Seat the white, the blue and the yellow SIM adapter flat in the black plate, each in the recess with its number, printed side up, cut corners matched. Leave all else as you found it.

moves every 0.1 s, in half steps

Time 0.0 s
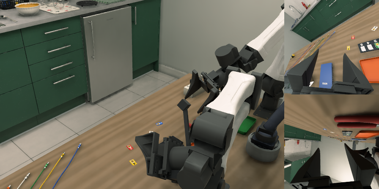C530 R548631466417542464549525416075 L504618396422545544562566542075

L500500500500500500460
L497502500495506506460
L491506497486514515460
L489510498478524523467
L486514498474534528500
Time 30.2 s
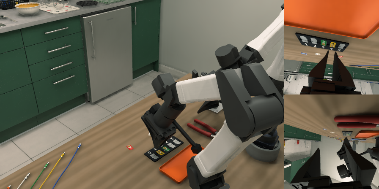C530 R548631466417542464549525416075 L515648428466587535428500431018

L508494497494506489500
hold
hold
hold
hold
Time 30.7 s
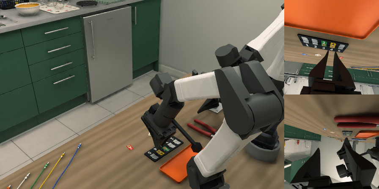C530 R548631466417542464549525416075 L516648427469589534427501432018

hold
hold
R499462504495502511500 L503486503496494496489
R497424509492502523500 L504476504494486497500
R502384513487504534500 L504468507493478496500
R506362517484504543500 L503462514491468497500
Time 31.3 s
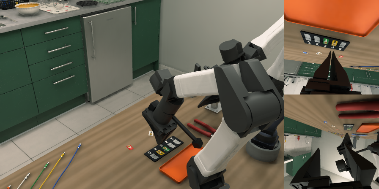C530 R548621466413532463546526415075 L517645429469589533429502429005

R512370525486506541500 L504462542490458496500
R514392532487508534500 L504466578490450493500
R510412539490512529500 L506476610490444493500
R507428548491514524500 L507488627491442492500
R502442559493520519500 L509506630491442492500
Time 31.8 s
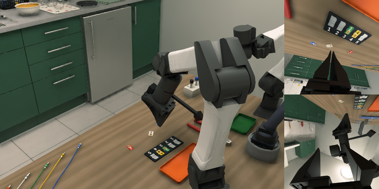C530 R550602473406510467535529411075 L518640448467592523447502415005

R497452574493524516500 L511522623488444492500
R495462586495528514500 L510536606490450493500
R493470601496534510500 L508544585491458495500
R493476615496538510500 L502544562494468497500
R495480625497542509500 L496538545500476500500
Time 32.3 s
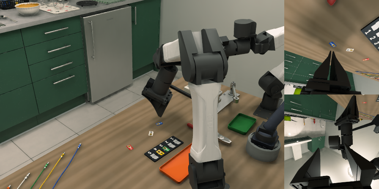C530 R549597490401504486515530406075 L519646468468594513467502406005

R499484623497542506500 L494526530
R505484614497540506500
R508484590497532506500 L493506519
R509484569499524507500
R508484544499516507500
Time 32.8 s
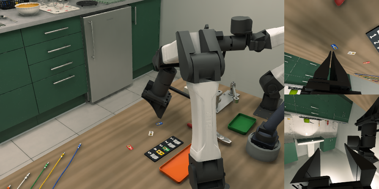C530 R549597509400504507494530405075 L519648469469594512471502404005

R506484525
hold
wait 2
L496522507500500500500
L496538499498502496500
L496548496497502494500
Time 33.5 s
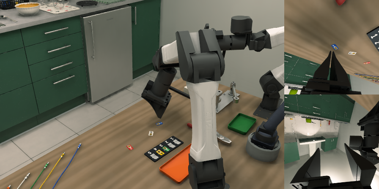C530 R550597510400504509493530405075 L519649469468594512471503404005

L497556492
L500554489494502495500
L500546492494502495500
L505540486490502496500
L508540480487502496500
L505548480487508496500
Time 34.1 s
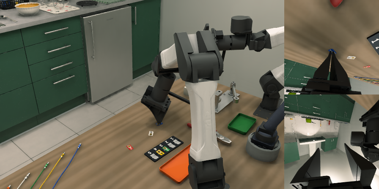C530 R550597510400504509493530405075 L519653467469595509472500404005

L501554484489514495500
L497548492493522496500
L492538500497528497500
L489526509501530499500
L483518515504532501500
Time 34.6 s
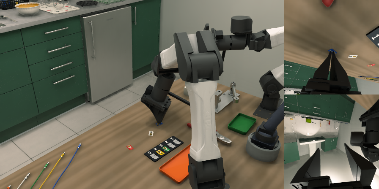C530 R550597510400504509493530405075 L519653468471595512461500408005

L481516518506538503500
L479518516506544503500
L479518513503550503500
L480522509501554501500
L483538503496556499500
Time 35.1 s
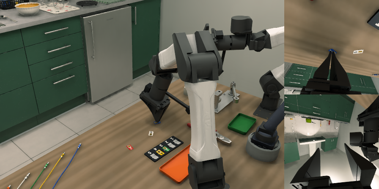C530 R550597510400504509493530405075 L517653470474594520441500420005

L484552496491558497500
L480546503493558499500
L476540513494560500500
L476538513496560502500
L475538515496560502500
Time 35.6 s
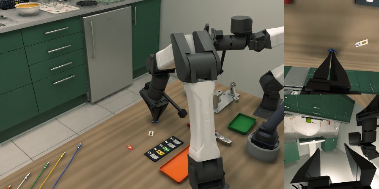C530 R550597510400504509493530405075 L515653471481595526419500442005

L474538514497560500500
L475538509496560502500
L479540499491560497500
L483542489487560496500
L483544486487560496500
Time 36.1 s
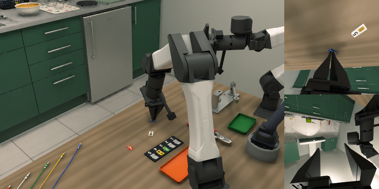C530 R550597510400504509493530405075 L513653473490594531405500469005

L484544485487560496500
L483544484486560495500
L481544485487560496500
L481544485486560495500
L481544485487558496500
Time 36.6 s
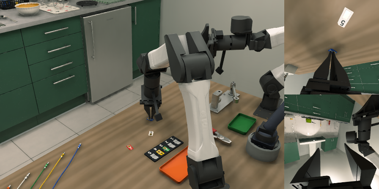C530 R550597510400504509493530405075 L511654475501594533400501500005

L478544488487554496500
L474546492487548496500
L465548497487534496500
L455550504487520496500
L447554510
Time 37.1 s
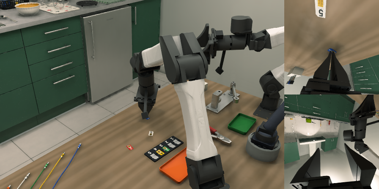C530 R550597510400504509493530405075 L506654478508594533402501520005

L444556513489506495500
L442558514
L445558514
L448562517489506495500
L450564521489506495500
